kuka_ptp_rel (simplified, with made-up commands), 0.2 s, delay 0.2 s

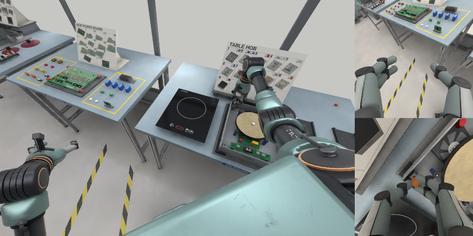R joints 39 40 54 30 -99 158, 537 -577 946, 0 0 -100, -100 0 0, 3, tips 0 -10 145, 12 12 146, -12 9 146. L joints -6 15 138 0 -79 91, 510 293 1064, 80 13 -59, -2 -97 -24, 69, tips 0 43 146, 12 -43 147, -12 -43 146. Torso joints 782. Base. Head -22 52. Camera 122 -29 1537, 57 -23 -79, -37 -93 0

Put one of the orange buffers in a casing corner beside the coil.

R: PTP_REL {A1 -0.08, A2 -0.23, A3 -0.74, A4 -0.18, A5 0.80, A6 -0.24}
R: GRIP(0.0)
R: SET_index({index_x 0.0, index_y -1.3, index_z -0.9})
L: GRIP(69.8)
